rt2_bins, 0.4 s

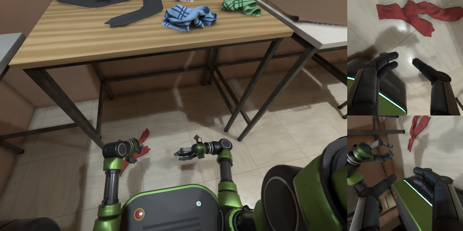R 385 -85 265, 4 88 -47, -2 -47 -88, 34, tips 0 -26 145, 12 25 147, -12 25 147. L 434 150 225, 1 0 -100, 77 -64 0, 30, tips 0 24 146, 12 -22 146, -12 -23 147. Base. Head -9 54. Camera 101 -11 1043, 58 -9 -81, -15 -99 0

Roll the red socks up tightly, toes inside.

0 128 128 128 128 128 128 186 128 128 128 128 128 128 128 128 128 128 128 128 128 128 128 196 128 128 128 128 128 128 128 128 128 188 128 128 128 128
